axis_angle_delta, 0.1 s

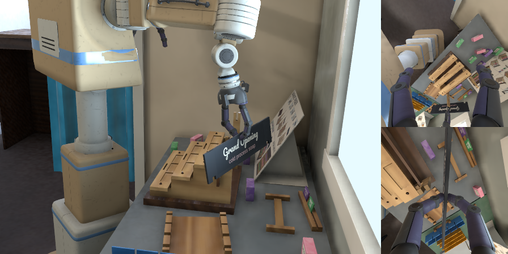R 272 -431 259, 16 -15 -98, 23 -96 19, 0, tips 0 -6 145, 0 10 146. L 260 74 469, 0 0 -100, 100 0 0, 126, tips 0 75 146, 0 -74 147. Base. Camera -487 -1253 638, 55 78 -30, 82 -58 2

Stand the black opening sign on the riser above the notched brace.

right position: 4.1 3.4 3.5; rotation: -0.39 -0.01 0.92 13.6; thumb: 0.0 1.5 -0.8; index: 0.0 -2.5 -1.3
left position: 0.0 0.0 0.0; rotation: -0.98 0.19 -0.07 0.1
